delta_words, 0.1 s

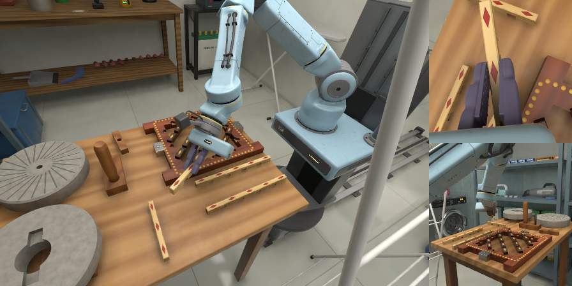R -37 385 328, -39 65 -65, -86 -1 51, 11. Base. Camera 492, 4 68 73, 100 -6 0

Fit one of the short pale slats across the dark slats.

R left 1 up 2 away 22 cw 13 close 11
